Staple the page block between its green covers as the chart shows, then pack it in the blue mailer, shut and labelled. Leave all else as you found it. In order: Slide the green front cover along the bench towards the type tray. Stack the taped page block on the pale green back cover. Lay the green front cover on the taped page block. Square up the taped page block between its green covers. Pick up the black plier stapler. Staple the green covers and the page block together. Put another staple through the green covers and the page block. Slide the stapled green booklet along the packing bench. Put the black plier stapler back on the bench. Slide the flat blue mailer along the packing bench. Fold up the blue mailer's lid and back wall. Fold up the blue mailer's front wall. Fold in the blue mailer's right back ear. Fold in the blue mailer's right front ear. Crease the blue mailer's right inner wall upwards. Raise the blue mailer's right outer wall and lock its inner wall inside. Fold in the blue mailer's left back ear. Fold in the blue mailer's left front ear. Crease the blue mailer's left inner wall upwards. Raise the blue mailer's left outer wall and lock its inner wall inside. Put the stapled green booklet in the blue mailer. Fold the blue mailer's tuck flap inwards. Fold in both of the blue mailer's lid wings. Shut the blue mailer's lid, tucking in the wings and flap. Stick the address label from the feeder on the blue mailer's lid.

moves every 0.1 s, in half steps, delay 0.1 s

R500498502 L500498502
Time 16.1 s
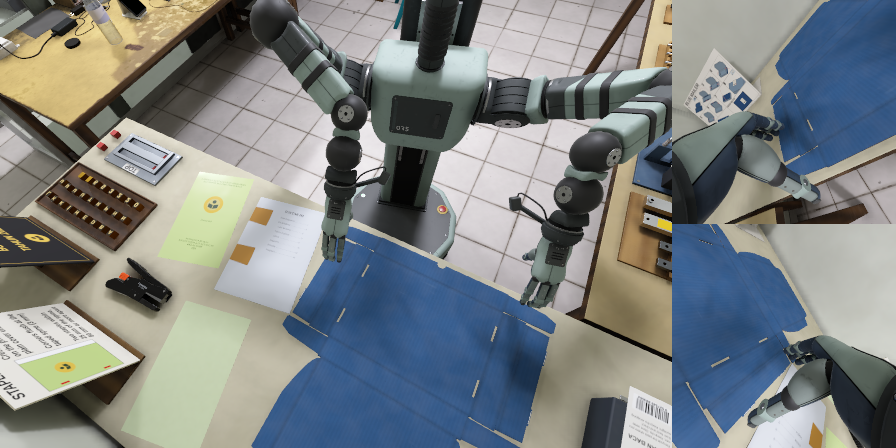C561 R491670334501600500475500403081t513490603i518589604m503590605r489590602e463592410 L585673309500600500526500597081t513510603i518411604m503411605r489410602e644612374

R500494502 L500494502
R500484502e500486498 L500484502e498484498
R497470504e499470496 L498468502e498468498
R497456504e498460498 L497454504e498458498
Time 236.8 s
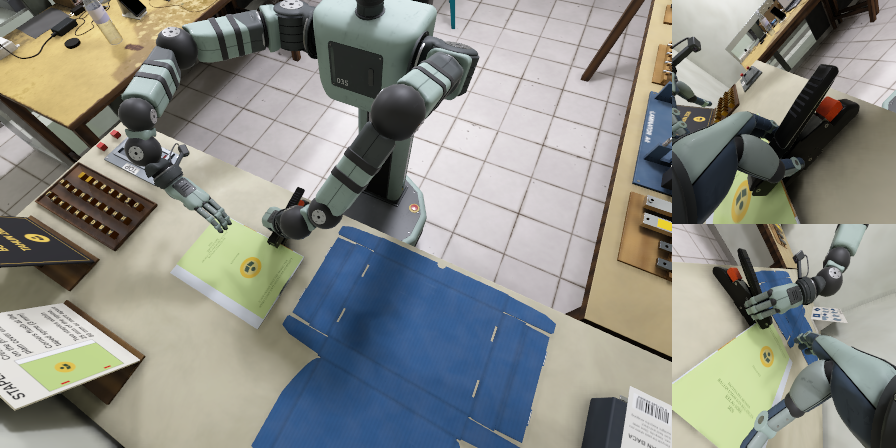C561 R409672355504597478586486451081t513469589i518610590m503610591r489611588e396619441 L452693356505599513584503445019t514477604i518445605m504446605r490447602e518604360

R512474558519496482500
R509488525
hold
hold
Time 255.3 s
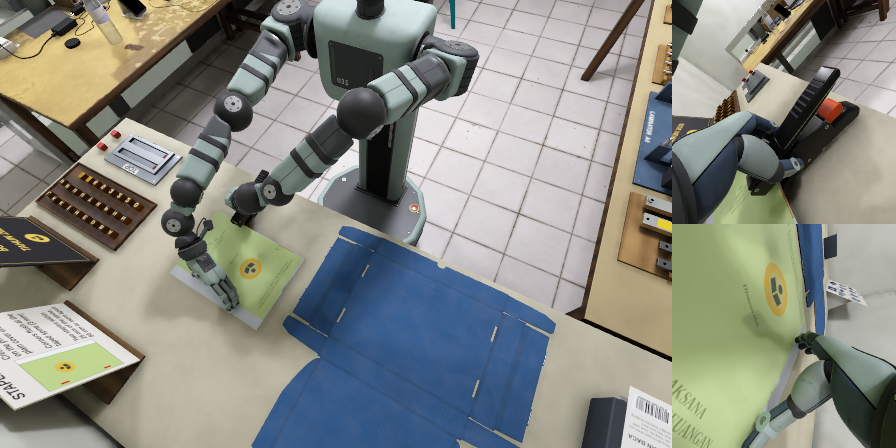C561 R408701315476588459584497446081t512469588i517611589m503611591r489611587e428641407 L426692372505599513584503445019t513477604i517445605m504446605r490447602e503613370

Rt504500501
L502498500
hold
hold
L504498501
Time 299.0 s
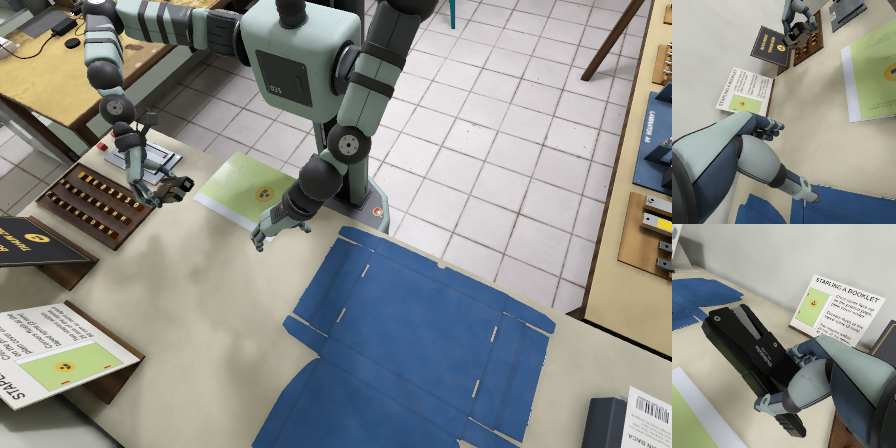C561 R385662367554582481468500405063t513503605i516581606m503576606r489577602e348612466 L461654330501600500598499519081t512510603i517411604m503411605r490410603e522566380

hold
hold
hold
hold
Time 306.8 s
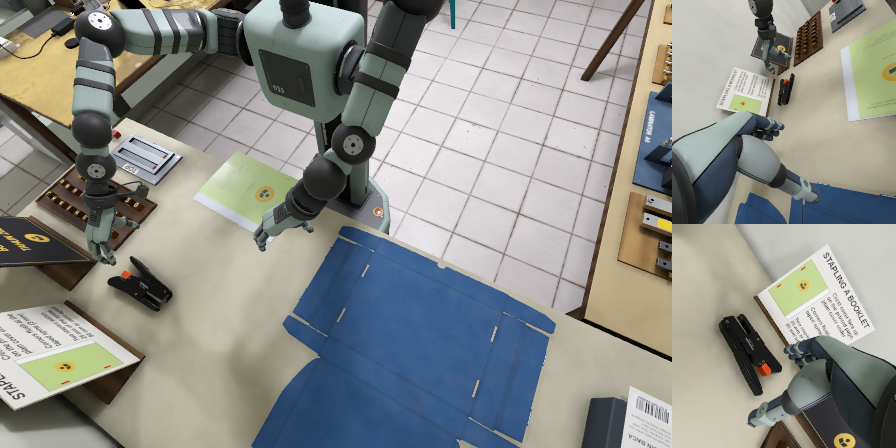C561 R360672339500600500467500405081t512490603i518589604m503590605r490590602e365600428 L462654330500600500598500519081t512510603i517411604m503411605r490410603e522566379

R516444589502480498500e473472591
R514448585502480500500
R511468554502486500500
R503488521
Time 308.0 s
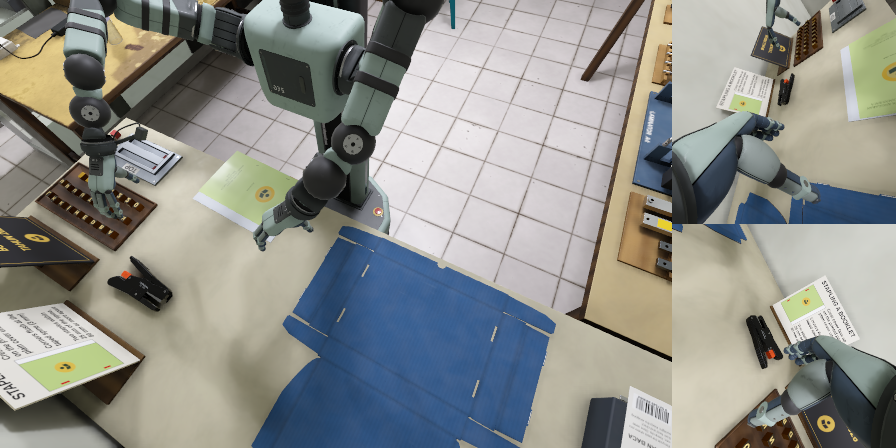C561 R363659360500600500484500401081t512490603i518589604m503590605r490590602e358593451 L462654330500600500598500519081t512510603i517411604m503411605r490410603e522566379

hold
hold
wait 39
B499502501
B498509502
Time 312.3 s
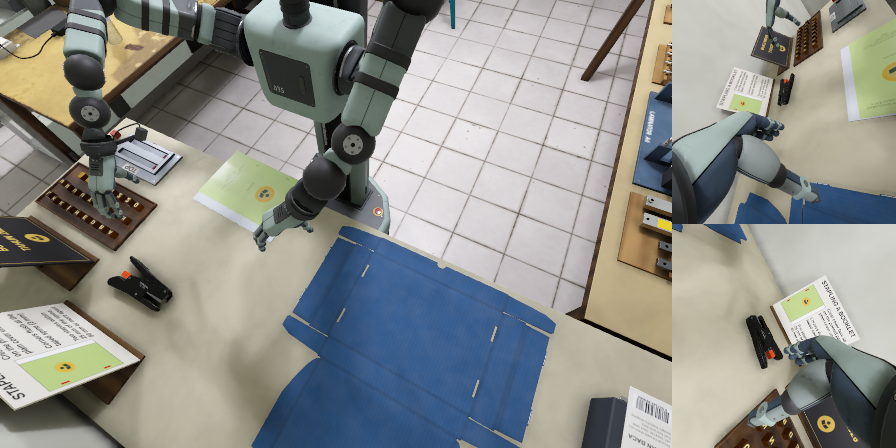C561 R363659360500600501484500401081t512490603i518589604m503590605r490590602e358593451 L462654330500600500598500519081t512510603i517411604m503411605r490410603e522566379

B496518504
B493527506
B490536508
B489544510
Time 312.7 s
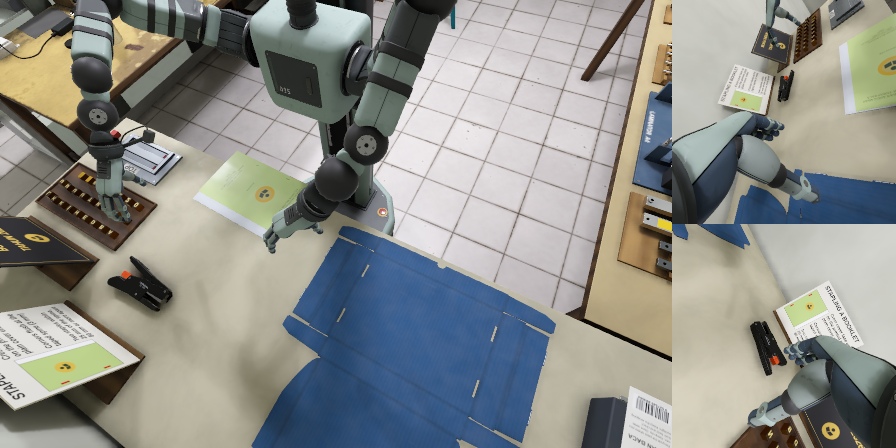C561 R370659357500600500485500401081t512490603i518589604m503590605r490590602e365593448 L469654328501600500598499520081t512510603i517411604m503411605r490410603e530566378

B487551511
B485556513
B484560514
B484563515
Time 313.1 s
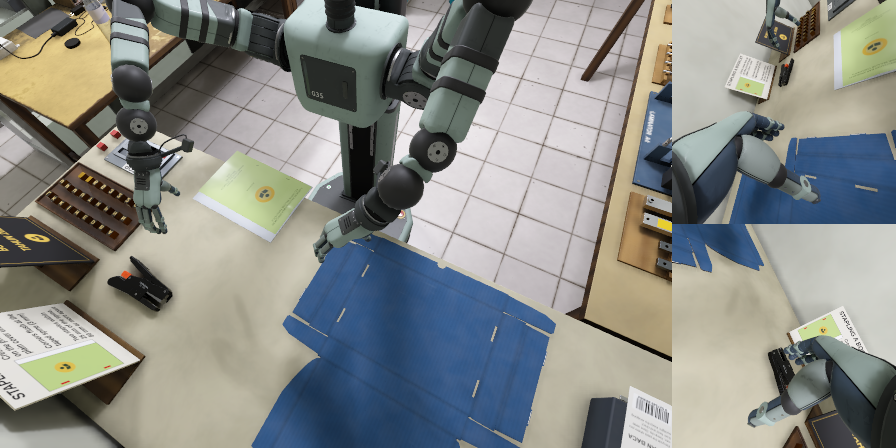C561 R396659348500600501489501401081t512490603i518589604m503590605r490590602e387593439 L496654323500600500597500524081t512510603i517411604m503411605r490410603e553566375

B483566515
B482568515
B482568515
B482566515
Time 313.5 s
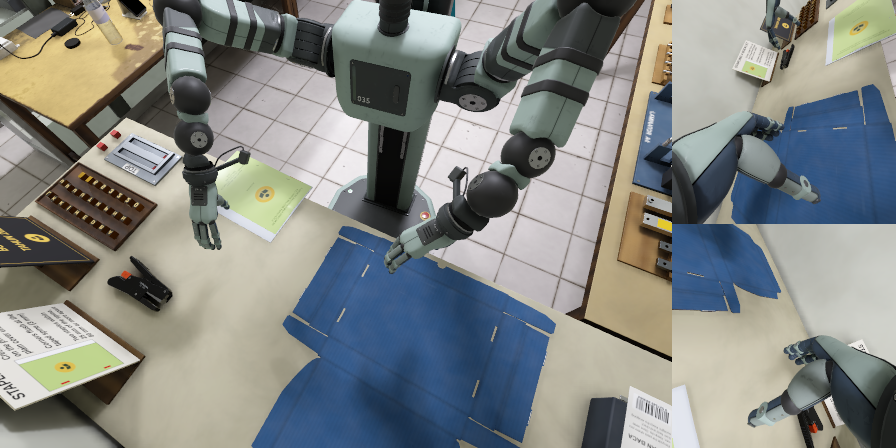C561 R429659338500600501493501400081t512490603i518589604m503590605r490590602e416593428 L530654317500600500596499528081t512510603i517411604m503411605r490410603e585566371

B483564515
B485559514
B486553512
B487547511
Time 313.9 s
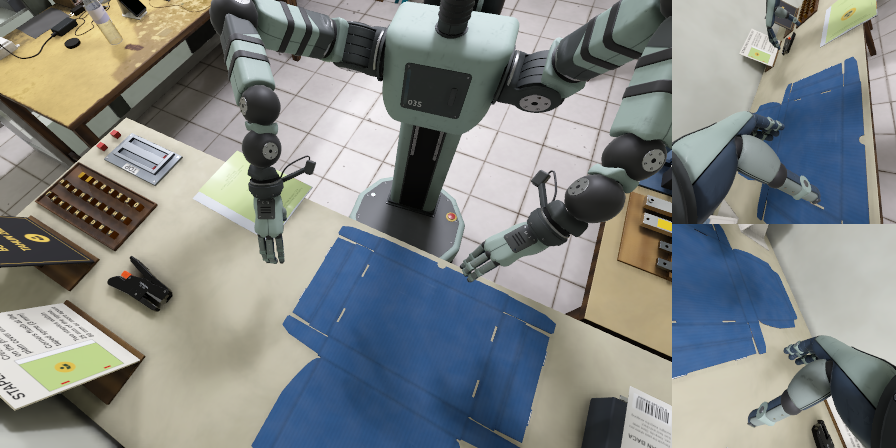C561 R466659328499600501498501400081t512490603i518589604m503590605r490590602e451593417 L568654312500600500595500533081t512510603i517411604m503411605r490410603e623566369

B489541509
B492534508
B494525506
B496515504
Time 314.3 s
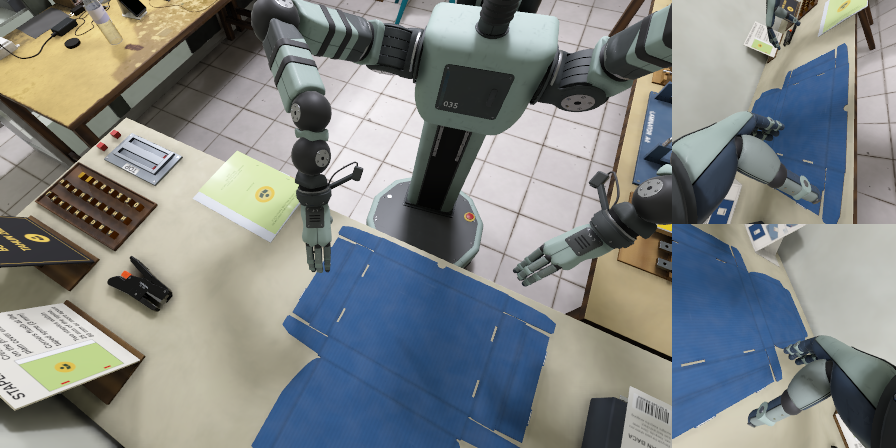C561 R485659324499600501500501400081t512490603i518589604m503590605r490590602e464593413 L587654310500600500594500535081t512510603i517411604m503411605r490410603e637566369

B498506501
hold
hold
hold
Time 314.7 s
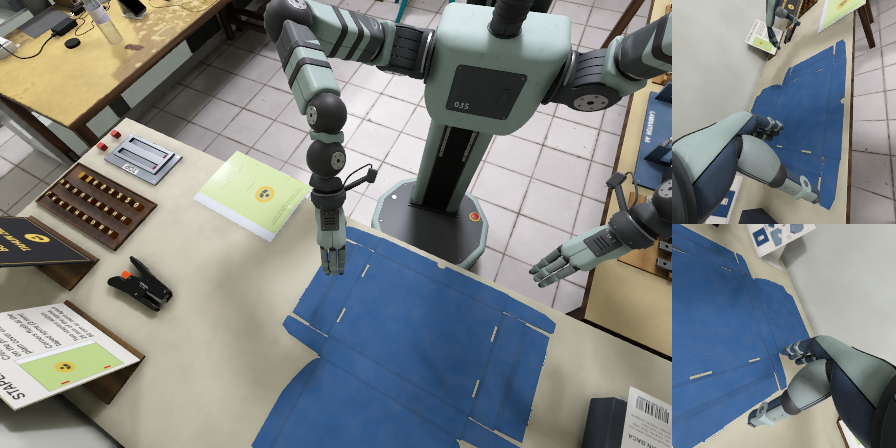C561 R489659323500600501501501400081t512490603i518589604m503590605r490590602e469593412 L591654310500600500594499535081t512510603i517411604m503411605r490410603e642566369

hold
hold
R502500502 L502500502
R500510502e501512496 L500510502e499512496
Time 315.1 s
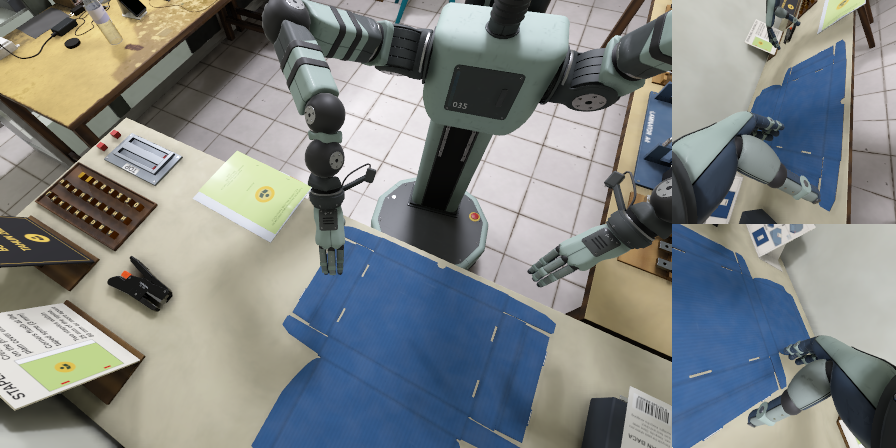C561 R489659323500600501501501400081t512490603i518589604m503590605r490590602e469593412 L591654310500600500594500535081t512510603i517411604m503411605r490410603e642566369

R500522502e501524496 L500522502e499524496
R500526502e500528498 L500526502e498530498
R500516502e502520498 L502516502e498520498
L502504502
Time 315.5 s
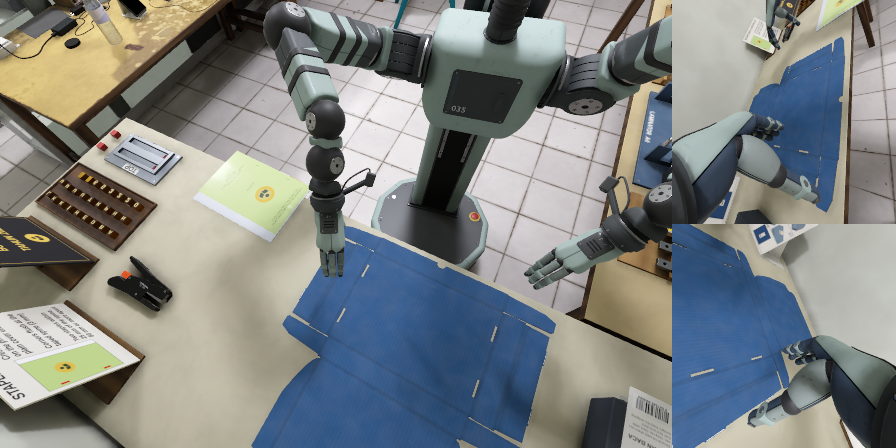C561 R489663323500600501501501400081t512490603i518589604m503590605r490590602e469597412 L591658310500600500594500535081t512510603i517411604m503411605r490410603e642570369

hold
hold
hold
hold
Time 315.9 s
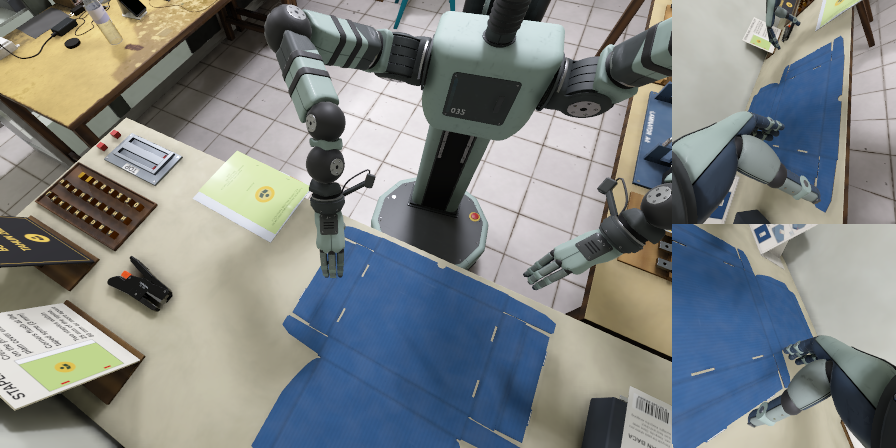C561 R489664323500600500501500400081t512490603i518589604m503590605r490590602e469598412 L591659310500600500594500535081t512510603i517411604m503411605r490410603e642571369

hold
Lt500502500i500497499m501499500
Lt500507497i500491496m501494498r500497498
Lt500514493i500485491m500489494r500493496
Lt499516489i500485490m500483488r500484490
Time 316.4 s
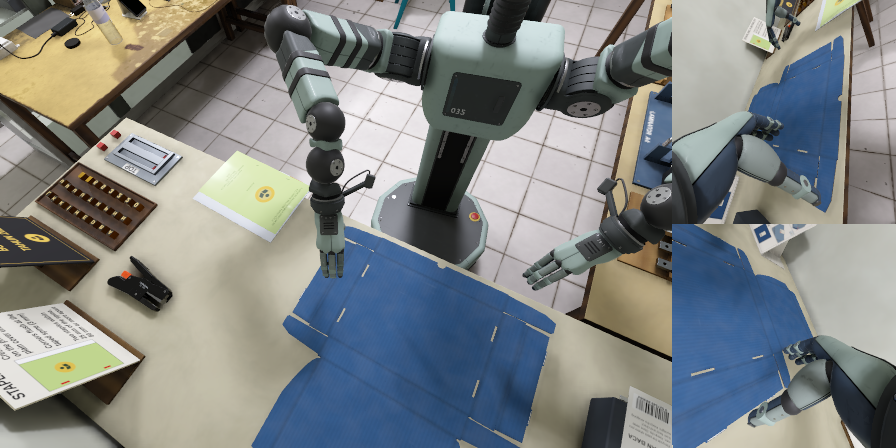C561 R489664323500600500501500400081t512490603i518589604m503590605r490590602e469598412 L591659310500600500594500535081t512513602i517408603m504409605r490410602e642571369

Lt500513490i500487489r500483488
Lt500508492i500491491m500491492
Lm500495496r500493494
hold
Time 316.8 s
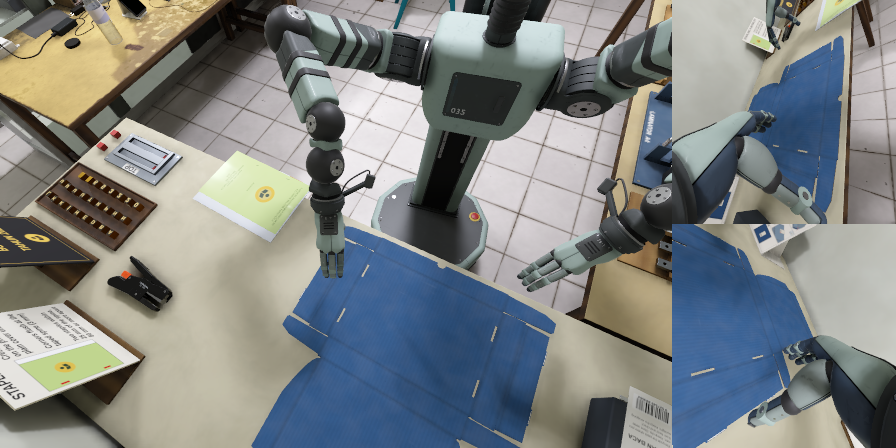C561 R489664323500600500501501400081t512490603i518589604m503590605r490590602e469598412 L591659310500600500594500535081t512530591i517393593m503393593r490392590e642571369

Lm500498499
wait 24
Rt500499500i500502499
Rt500493498i500508497m500504498r500502499
Rt500487493i500514492m500511493r500508496
Rt499484489i500518487m500516489r500515491
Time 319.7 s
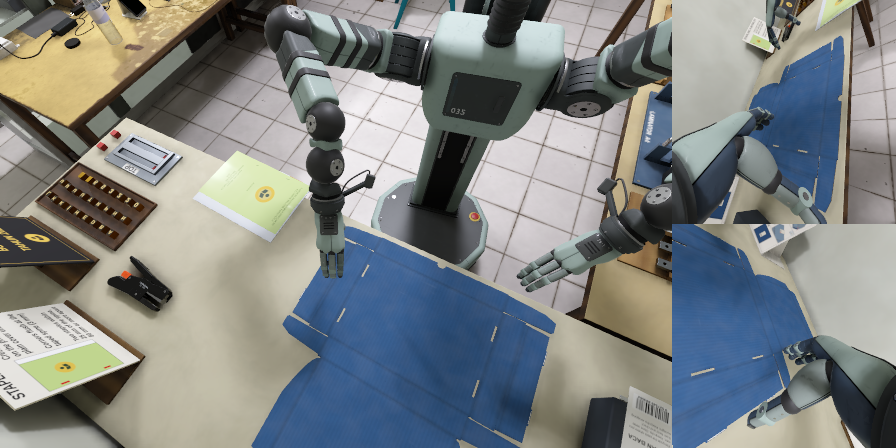C561 R489664323500600500501500400081t512488602i518590604m503591605r490591602e469598412 L591659310500600500594500535081t512531589i517390590m503389591r490389588e642571369

Rt499486489i500514489m500516489r500516489
Rt501492493i500509492r500510492
Rt501496496i500505495m500505495r500507494
Rt501498498i500502498m500502498
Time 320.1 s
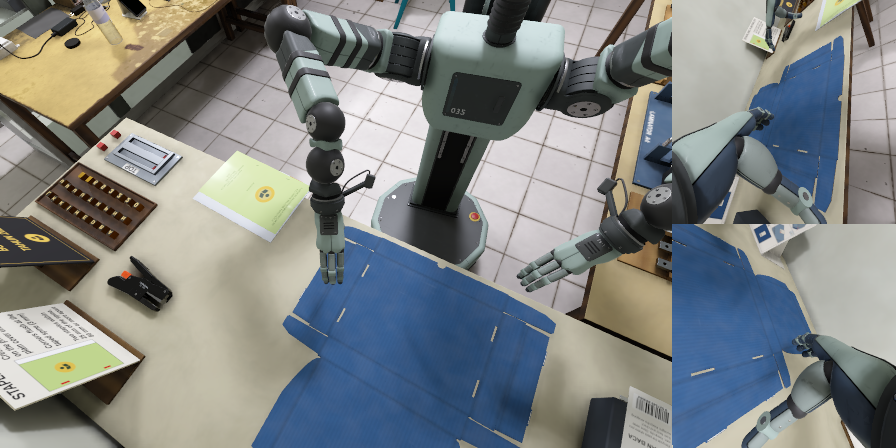C561 R489664323500600500501501400081t512471591i518608592m503609593r489607591e469598412 L591659310500600500594500535081t512531589i517390590m503389591r490389588e642571369

hold
R509510493498504500500 L484514488500494502500
R519528476496510501500 L459536464498484502500
R525544465496514501500 L443552447497478504500
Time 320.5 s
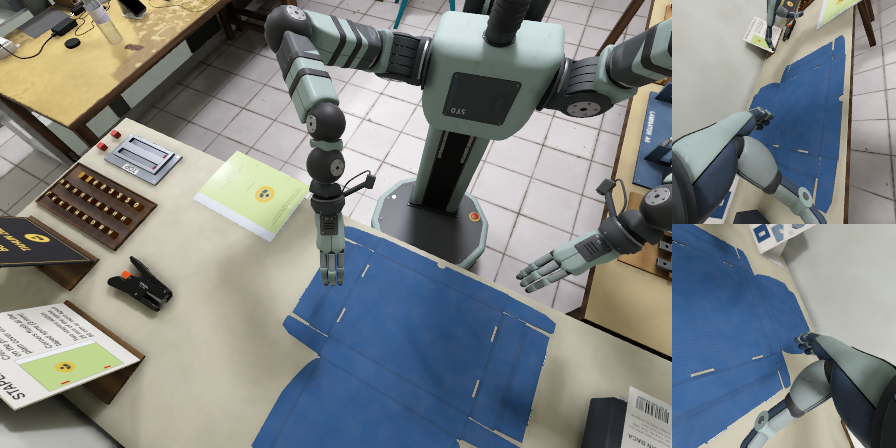C561 R489665323500600500500500400081t513469589i518610590m503611591r489611588e469598411 L590660309500600500593500537081t512531589i517390590m503389591r490389588e641571367

R528546461496516501500 L437556443497478506500
R527544463494516501500 L439556445495476505500
R529542468494514501500 L439554449495476503500
R527542467494514501500 L439552449495476503500
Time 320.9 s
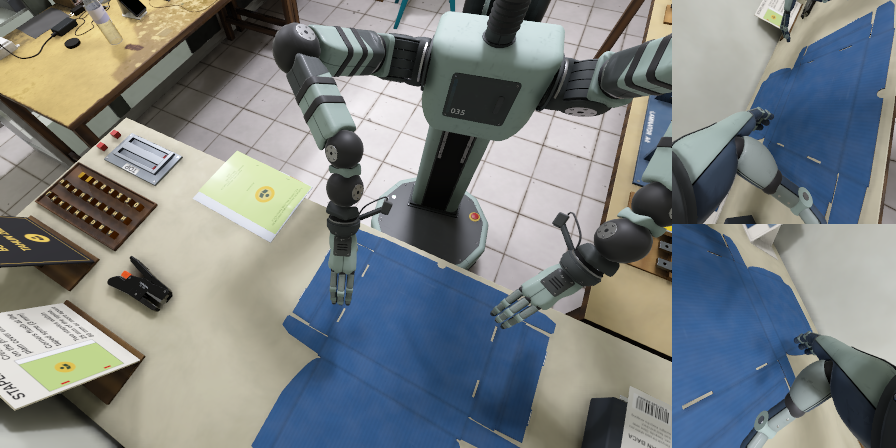C561 R495675314499600497489497401081t513469589i518610590m503611591r489611588e474600400 L577672297497600498585503552081t512531589i517390590m503389591r490389588e630579355

R527542465494516501500 L439552447495476505500
R527544463494516501500 L439554445495476505500
R529544464494514501500 L439556445495476505500
R529542466494514501500 L439556447495476503500
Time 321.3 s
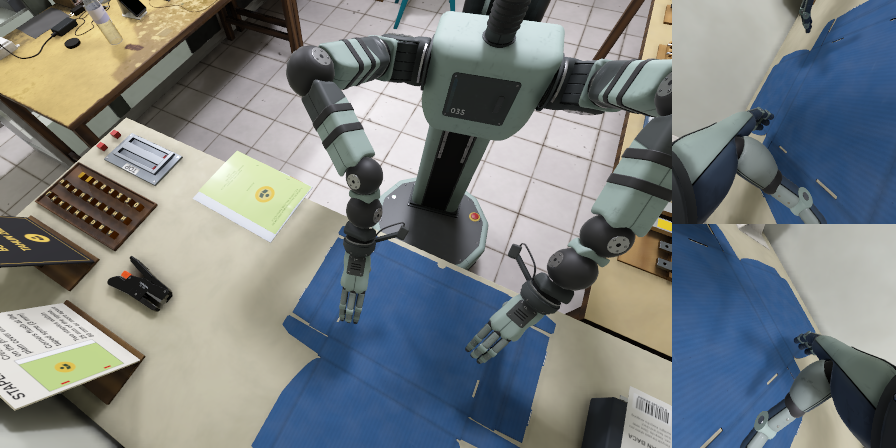C561 R501686305498600493476493403081t513469589i518610590m503611591r489611588e483607387 L562685283495600495573507568081t512531589i517390590m503389591r490389588e613594343

R527542467494514501500 L439554449495478503500
R519538476496512501500 L455546463497484504500
R509534491 L482536483498492502500
R504528501e501528490 L498526498
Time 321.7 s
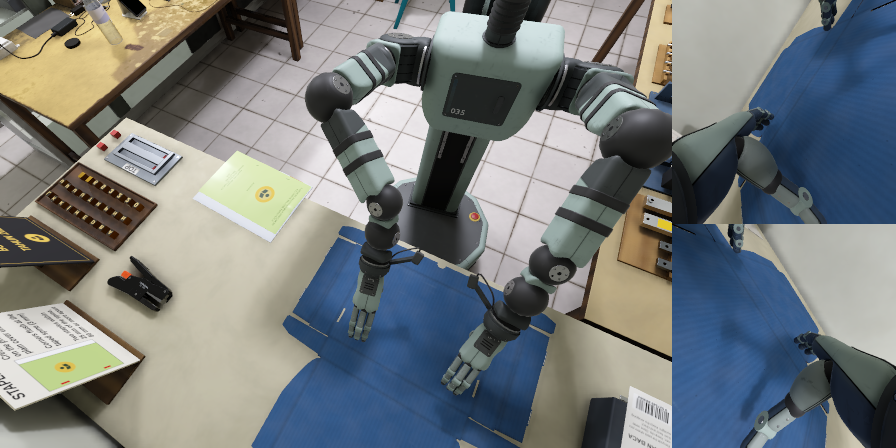C561 R506694299497599490468490406081t513469589i518610590m503611591r489611588e489612380 L551696274494600493564509576081t512531589i517390590m503389591r490389588e605605339

R501526504 L502524502
R499520504 L502520502
L500510502
hold
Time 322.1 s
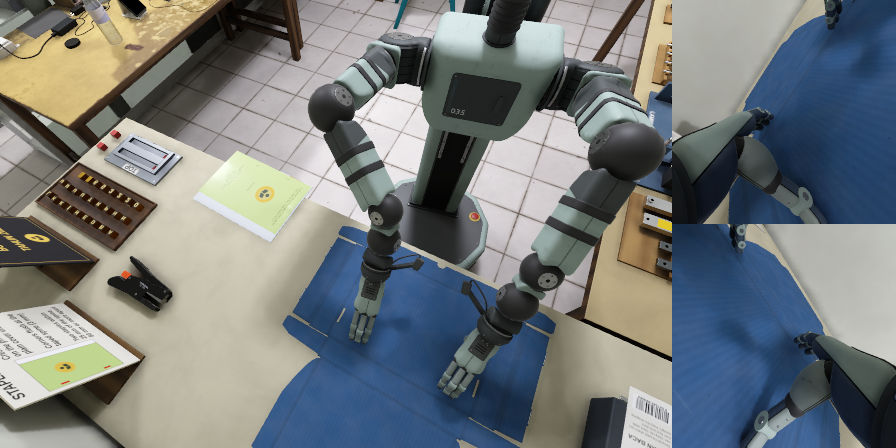C561 R506700299496599490467490406081t513469589i518610590m503611591r489611588e489616378 L551702274494599492563510577081t512531589i517390590m503389591r490389588e603609338

Lt501500500
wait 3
L500500502
hold
hold
Lt501500500
R500502502 L500502502
R500508502 L500508502
R500512502 L500512502
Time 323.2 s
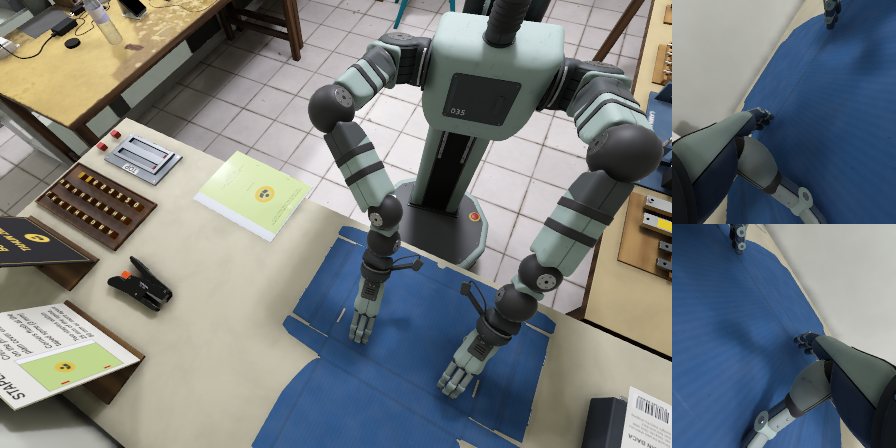C561 R506700299496599490467490406081t513469589i518610590m503611591r489611588e489616378 L550702274494600492563510577081t512531589i517390590m503389591r490389588e603610338

R502516502 L500514502
R502518502 L502516502
R500518502t500501500 L502518502
R500518502
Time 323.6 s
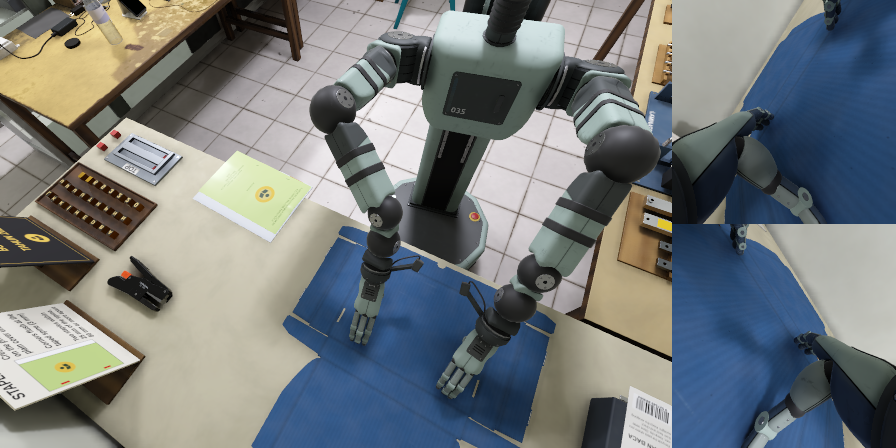C561 R506701299497600491467490406081t512468589i518610590m503611591r489611588e489617378 L550702274494600492563509577081t512532588i517390590m503389591r490389588e603611338

Lt502499501
hold
Rt501501501
Rt502501502 Lt502499502
R498516516 L496518516
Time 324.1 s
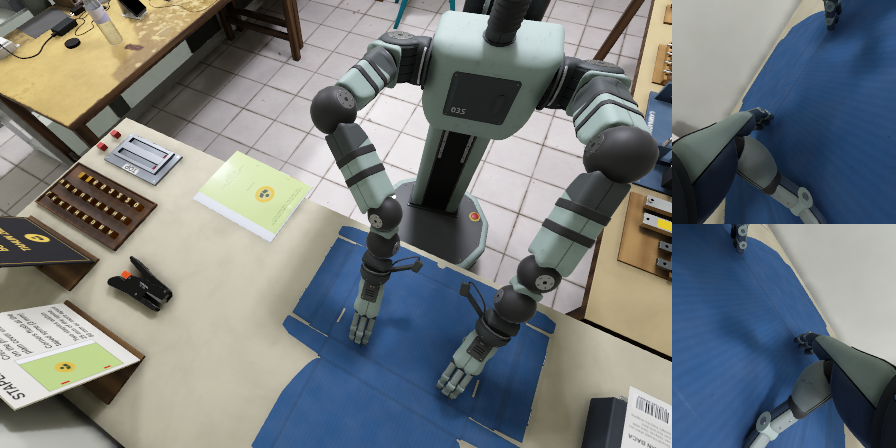C561 R506701299497600492467492406081t512469588i518610590m503611591r489611588e489618378 L550703274495600493563508577081t513532588i517390590m503389591r490389588e603611338

R493518537496502501500 L491518535497502504500
R490520557 L487520553
R489520565495502503500t499501502 L485520561497502504500
R489520563495502503500 L486520559495502503500t508499502
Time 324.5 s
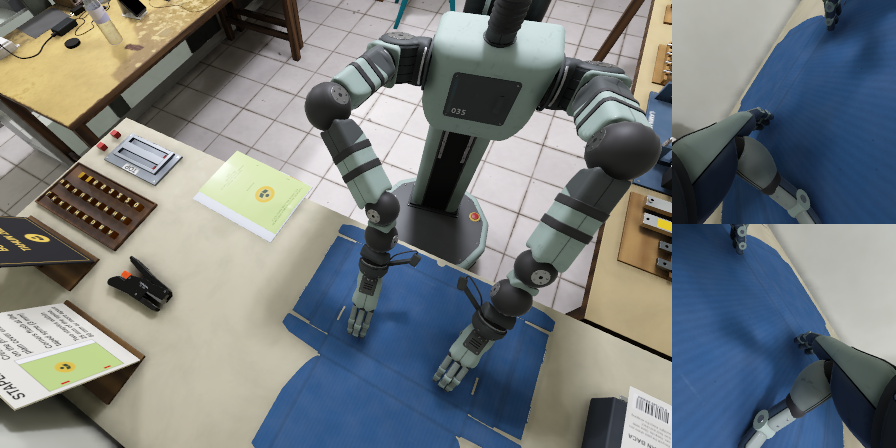C561 R505701304498600492466492406081t516468588i518610590m503611591r489611588e486616380 L549703278495600494564508576081t508531588i517390590m503389591r490389588e602608339

R487520563495502503500t496502502 L486520557495502503500t510499502
R487520563495502503500t495502502 L484520556497502504500t511499502
R487520563495502503500t494502503 L484520558497502506500t512499502
R487520563497502504500t493502503 L484520558497502506500t513499502
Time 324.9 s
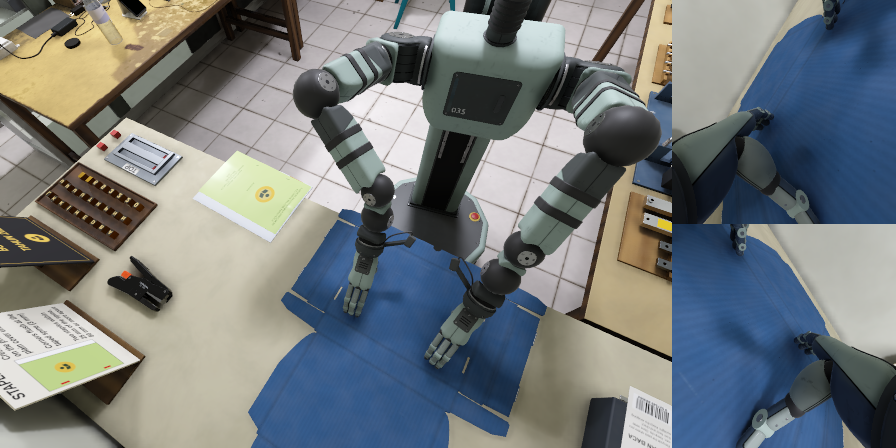C561 R503701316498600492463491407081t517468588i518610590m503611591r489611588e480613386 L546703289495600494566508574081t507531588i517390590m503389591r490389588e600604342

R487520563497502504500t493502503 L484520558t514499502
R487520563t493502502 L483520560497502506500t514499502
R487520565495502503500t494502502 L483520560t515499502
R487520565t494502502 L484520558495500505500
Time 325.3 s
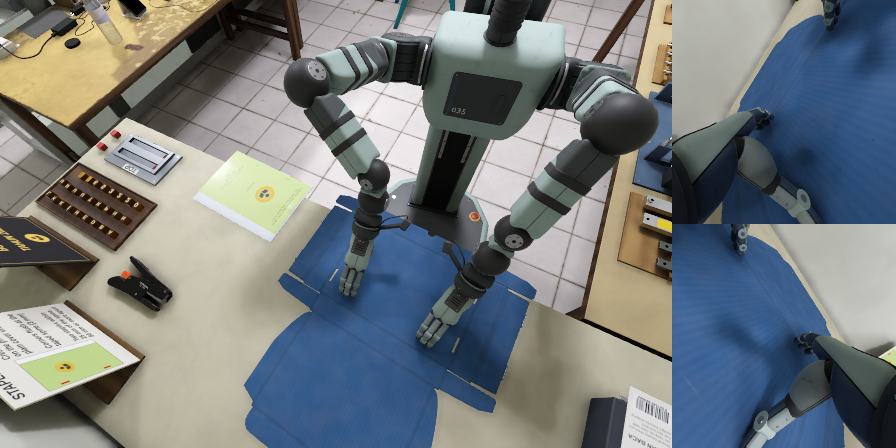C561 R501701327498600493461493408081t514468589i518610590m503611591r489611588e476611391 L544703299495600494568508573081t510531588i517390590m503389591r490389588e598600345

R487518563493500505500 L484518558495500505500t514499502
R487518563493502505500t495502502 L483518560497502506500t514498502
R487520563 L483518560
R491520549495500503500 L487518549495500505500t513498502
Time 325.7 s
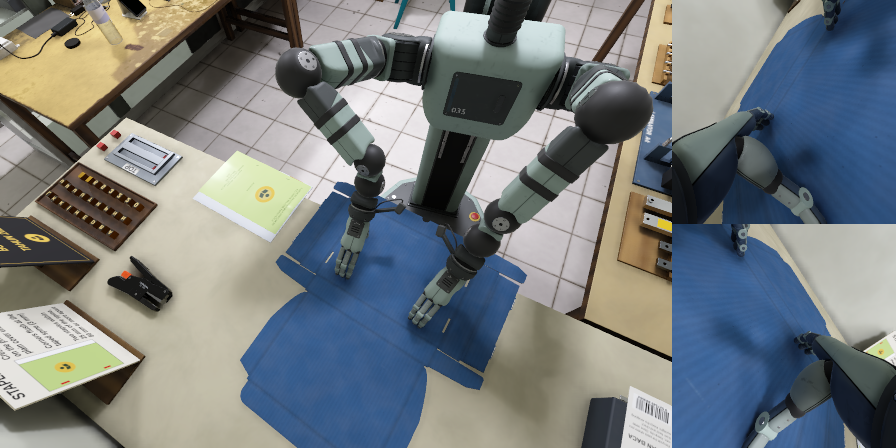C561 R499701339497600492459492409081t511469589i518610590m503611591r489611588e472609397 L541703310495600494570508571081t513532588i517390590m503389591r490389588e595598348

R494520529t498502502
hold
hold
R499514510t499502502 L499514510
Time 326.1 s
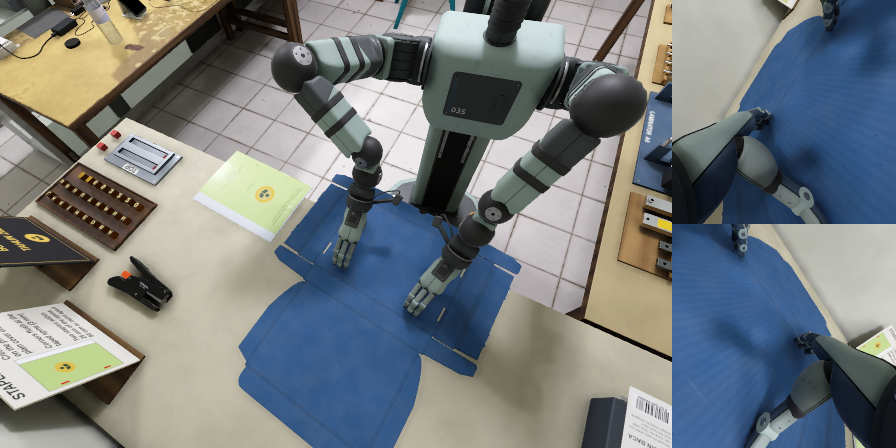C561 R498702344498600493458493410081t510469589i518610590m503611591r489611588e470609399 L539703315495600494571508570081t514532588i517390590m503389591r490389588e593596350

R497494510t500502502 L497490510t511497503
R497470508t501502502 L496464516495500505500
R499450504 L497458534493512509500t506498502
R497438504494500501500t502499499 L500468559492524513500t493501499
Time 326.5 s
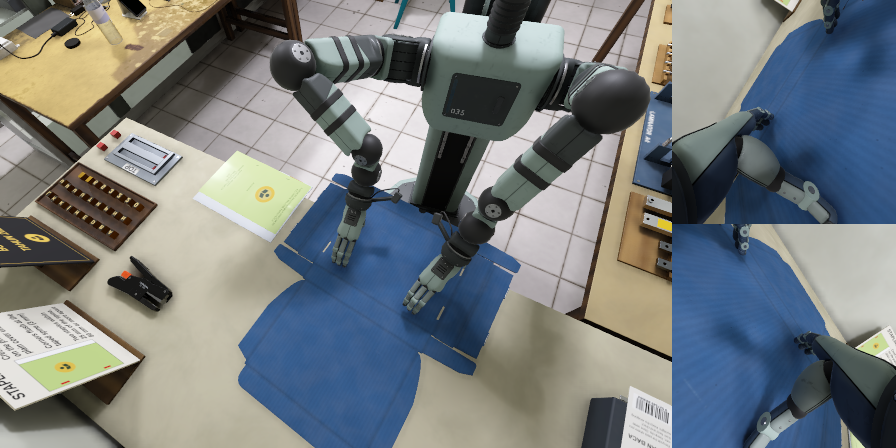C561 R497699345497600493458492409081t510470590i518610590m503611591r489611588e470607401 L539700316494600494571508570081t523530591i517390590m503389591r490389588e594594352

R465440505497496490500e456486595 L502480569494532515500t490502498
R427444504497492475500e421526657 L500484571494534513500t490502498
R406446505495488467500t501499499e426560669 L494482570494534511500
R404446507493486465500 L494482572494536511500t497500499
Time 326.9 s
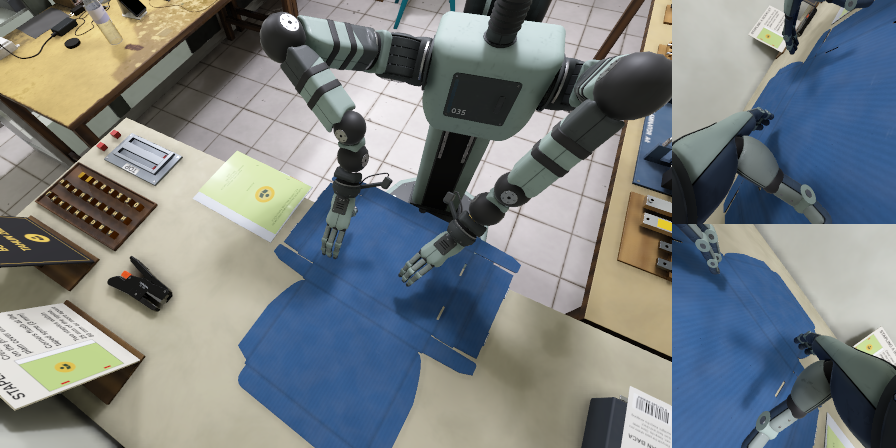C561 R490686345505599490460493408081t512470590i518610590m503611591r489611588e462604420 L538694329483598492583519553081t516531590i517390590m503389591r490389588e599589352

R406444505493486467500 L498484570496536514500
R411444504495486467500 L502486569496534514500
R411446504497488467500 L500486569496534512500
R408446505497488467500 L498484568494534511500
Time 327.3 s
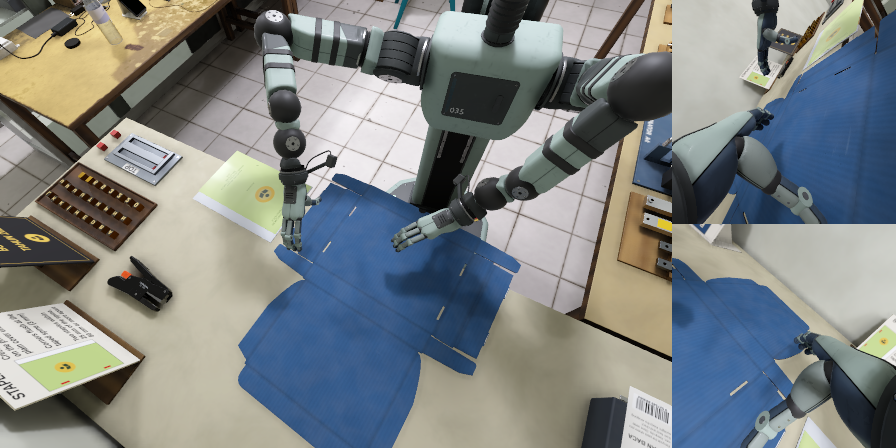C561 R469674346531594487469497405081t513469589i518610590m503611591r489611588e455617444 L537690345473596494592528529081t513531589i517390590m503389591r490389588e605589350

R406446505497488467500 L498484570494536511500
R413450504496490469500 L499484566496532512500
R446472496500506474500 L500490540499520508500
R477496489505522478500
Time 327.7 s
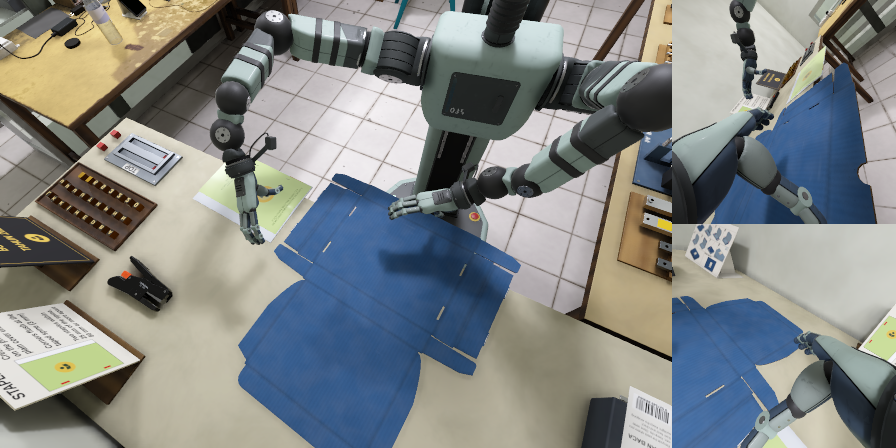C561 R448662347556582488477501403081t513469589i518610590m503611591r489611588e455616441 L536686361463593499593537503081t513531589i517390590m503389591r490389588e608592346

R492508487509528481500
R494510487509530481500
R494510485509530481500
R494510485508528483500
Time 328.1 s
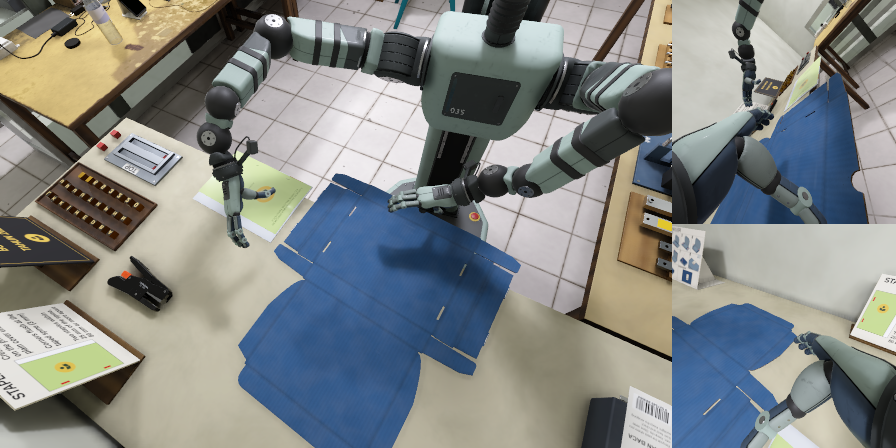C561 R446663343565574480459512410081t513469589i518610590m503611591r489611588e455617439 L536686361462593500593538501081t513531589i517390590m503389591r490389588e608592346

R494510485508528483500
R494510485509530481500
R494510487511530481500
R494508487508530483500
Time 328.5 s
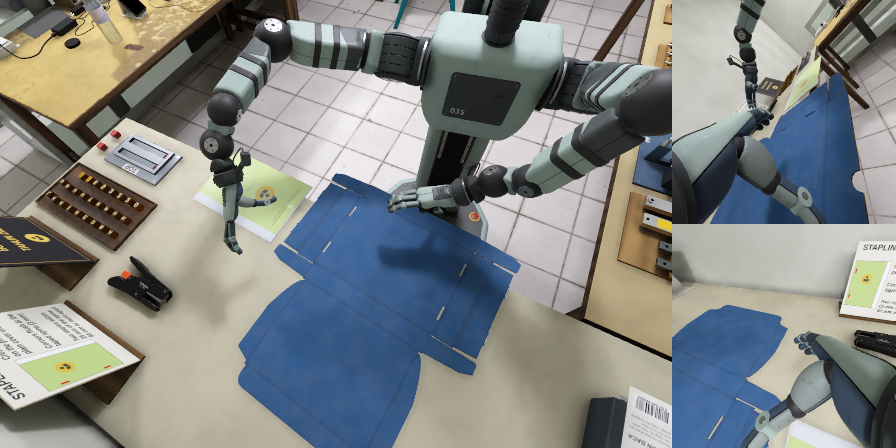C561 R444665339569566471443525422081t513469589i518610590m503611591r489611588e455618437 L536686361463593500593537502081t513531589i517390590m503389591r490389588e608592346

R494510487508528483500
R494510487509528481500
R496508485509528481500
R496510485509530481500
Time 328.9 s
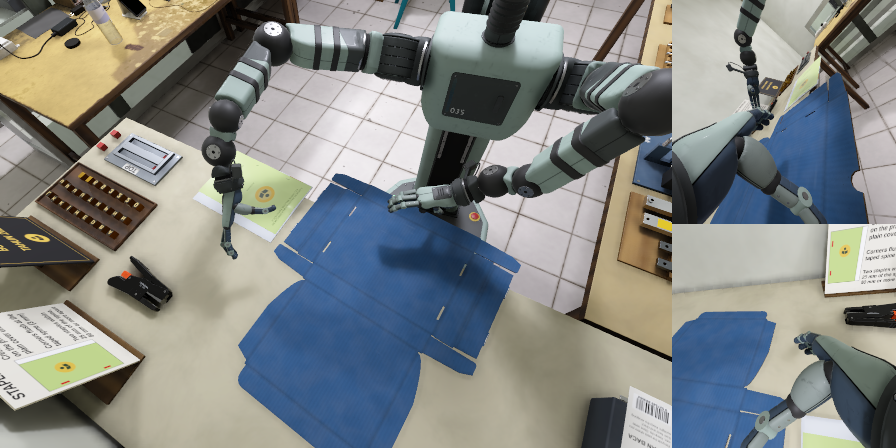C561 R442667336571559462434537435081t513469589i518610590m503611591r489611588e455618435 L536686361463593500593537502081t513531589i517390590m503389591r490389588e608592346

R496510485509530481500
R494510487510530483500
R494508487510528483500
R496508485509528481500
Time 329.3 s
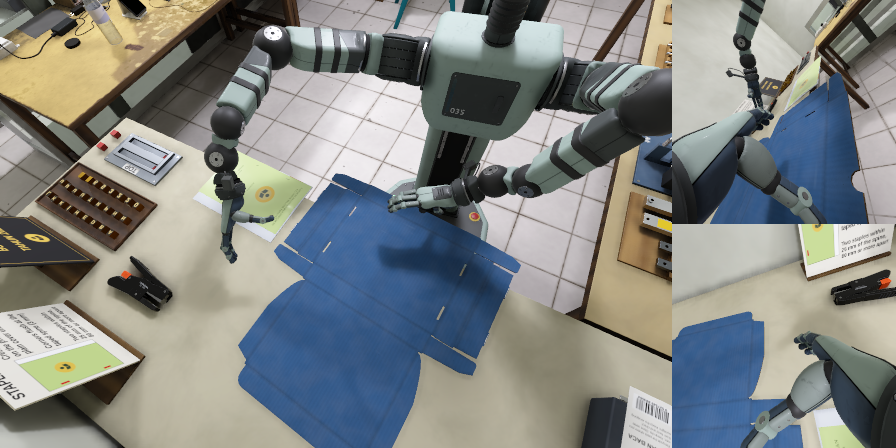C561 R440670332569552450428552454081t513469589i518610590m503611591r489611588e455618432 L536686361463593500593537502081t513531589i517390590m503389591r490389588e608592346

R496508485509530481500
R496510487508530483500
R496508487508528483500
R496508485509528481500
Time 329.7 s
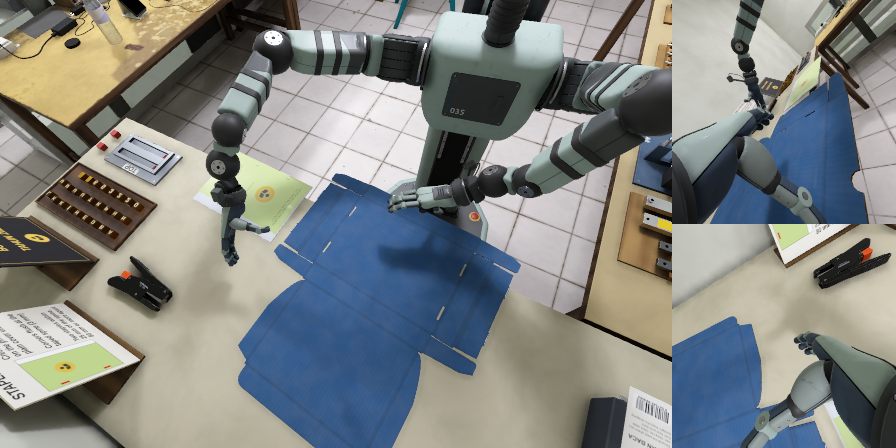C561 R439672328563546438429566476081t513469589i518610590m503611591r489611588e456619427 L536686361463593500593537502081t513531589i517390590m503389591r490389588e608592346

R496508485509528481500
R498508488508528483500
R499502492505518491500
hold
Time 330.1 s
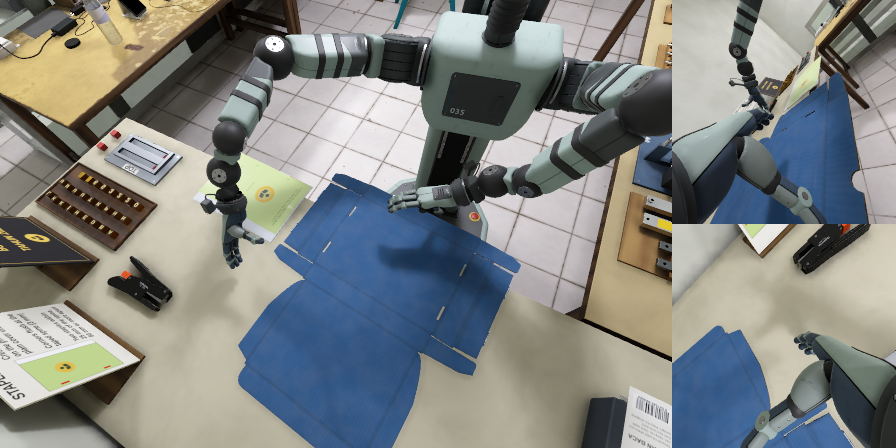C561 R437674325557542430435576493081t513469589i518610590m503611591r489611588e456619423 L536686361463593500593537502081t513531589i517390590m503389591r490389588e608592346

hold
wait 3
R504498501 L504500501
hold
hold
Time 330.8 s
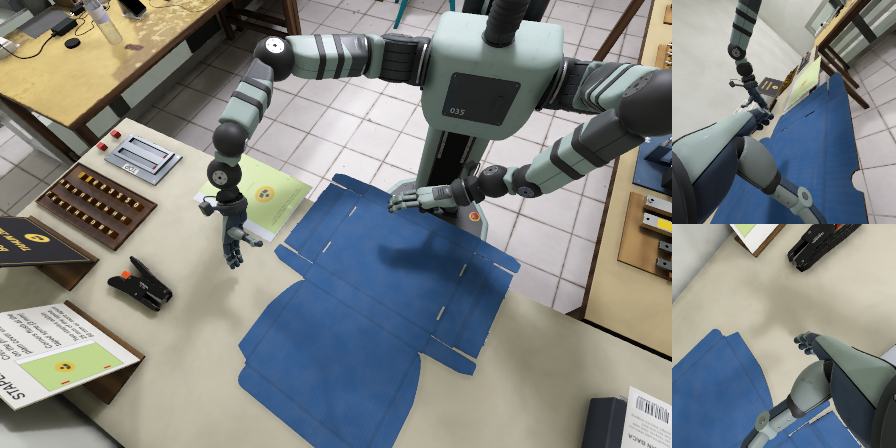C561 R437674324556542428436576495081t513469589i518610590m503611591r489611588e456619422 L536686361463593500593537502081t513531589i517390590m503389591r490389588e608592346

R504498501
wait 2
Rt500502502i500498503m500499501
Rt500507507i500491508m500494505r500497503
Rt502513511i500487510m500490508r500494506
Rt500517511i500481511m500483511r500485511
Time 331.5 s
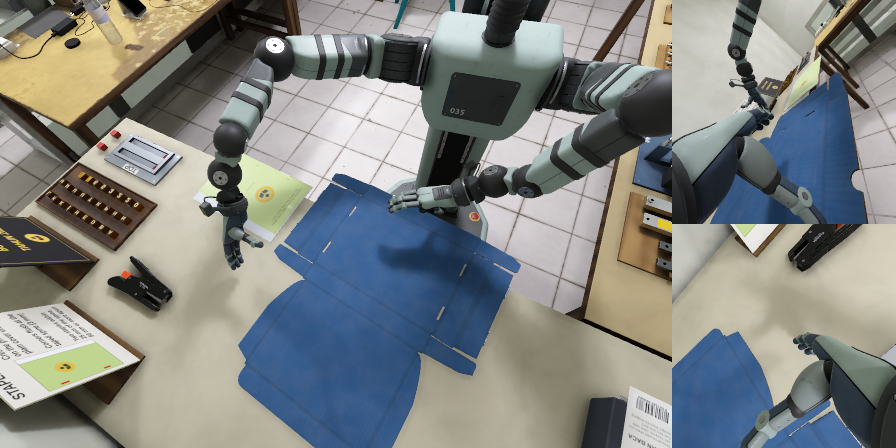C561 R437674324556542429436576495081t513473593i518605595m503607594r490609590e456619422 L536686361463593500593537502081t513531589i517390590m503389591r490389588e608592346

Rt500514507i500487507m500488508r500483511
Rt500509504m500489506
Rt500504502r500493504
hold
